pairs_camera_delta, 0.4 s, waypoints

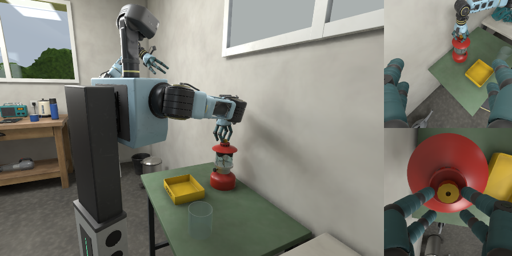R 179 62 1128, -2 98 22, -78 12 -61, 34, tips 19 -25 131, 19 25 131, -19 25 131, -19 -25 130. L -197 -369 1233, 74 66 -7, -33 28 -90, 112, tips 19 66 131, 19 -66 131, -19 -66 131, -19 66 131. Base. Camera 600, 2 -97 -23

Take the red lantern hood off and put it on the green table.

R: position x=+19 y=+0 z=+2 rotation rx=-0.9 ry=+59.6 rz=+13.6 grip=-8 thumb thumb_x=+0 thumb_y=+5 thumb_z=+0 index index_x=+0 index_y=-4 index_z=+0 middle middle_x=+0 middle_y=-5 middle_z=+0 ring ring_x=+0 ring_y=+4 ring_z=+0 | L: rotation rx=+0.0 ry=+0.0 rz=+0.1 | base forward=+0 left=+0 turn_left=+0.0
